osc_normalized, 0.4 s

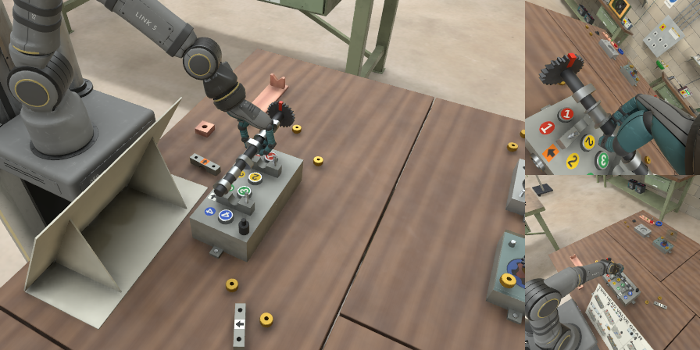R 490 133 1008, -4 1 -100, 99 12 -4, 18, tips 11 22 104, 14 51 105, 2 55 106. Base. Camera 836 -501 1635, -33 63 -70, 88 47 0

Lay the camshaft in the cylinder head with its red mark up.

[0.012, -0.026, -0.042, -0.003, -0.003, 0.001, 0.92, 0.000, 0.000, 0.000, 0.000, 0.000, 0.000, 0.000, 0.000, 0.000, 0.000, 0.000, 0.000]
